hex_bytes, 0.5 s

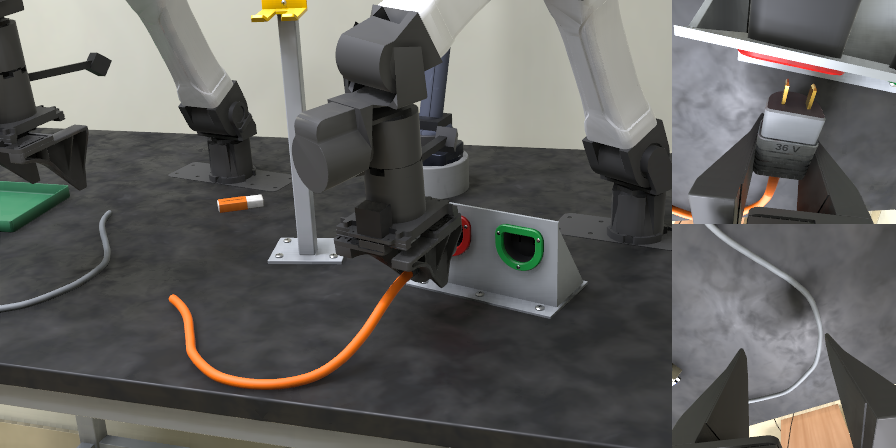R -360 388 1169, 4 100 2, 85 -2 -52, 75. L 62 459 987, 3 100 6, 81 1 -59, 37. Camera 503, -3 37 93, 100 7 0

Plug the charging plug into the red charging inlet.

8007FE80080080080100088775583180081B802A2A
